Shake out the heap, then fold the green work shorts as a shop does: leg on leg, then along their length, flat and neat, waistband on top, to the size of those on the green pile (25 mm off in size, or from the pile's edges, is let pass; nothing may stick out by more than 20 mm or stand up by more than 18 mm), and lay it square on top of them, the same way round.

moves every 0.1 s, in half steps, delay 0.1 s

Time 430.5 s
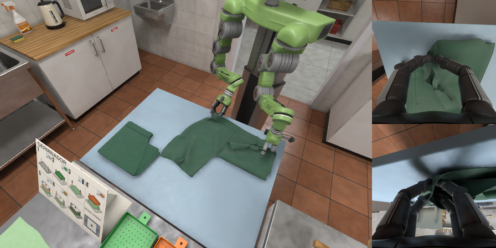C551 R550728457453574452571500430000t518492648i518506648m482506648r482491648e562703558 L616720388507600495449500414000t518506645i518490645m482436647r482564647e617686463

hold
hold
hold
L499484491492500498500
L496470479483500499500
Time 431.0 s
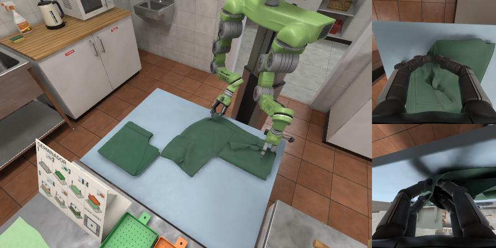C551 R550728457453574452571500430000t518492648i518506648m482506648r482491648e562703558 L616718387508599491449497414000t518506645i518490645m482436647r482564647e618686462

L493464474479500501500
L494466475479502501500
L494464475479502501500
L494464475478500500500
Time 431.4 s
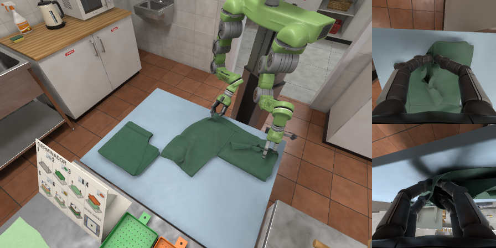C551 R550728457453574452571500430000t518492648i518506648m482506648r482491648e562703558 L615711381507597478448485416000t518506645i518490644m482436647r482564647e618688461

L493464474478500500500
L493466474479500501500
L496466474479502501500
L494466475479502501500
